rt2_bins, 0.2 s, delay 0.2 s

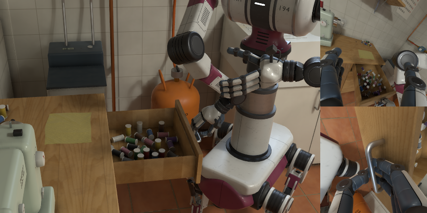R 243 -154 60, 37 -45 -81, 51 -63 59, 0, tips 0 -8 143, 23 -3 143, 0 9 149, -23 2 146. L 472 51 496, 31 -94 -13, -86 -34 38, 126, tips 0 76 145, 23 -74 147, 0 -74 147, -23 -74 147. Camera 1453 472 984, -72 -48 -51, -57 82 3

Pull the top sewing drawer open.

0 123 135 146 128 128 128 183 128 125 128 128 135 128 128 129 128 128 134 128 128 128 128 128 128 128 0 128 128 128 128 128 128 128 128 128 128 128 128
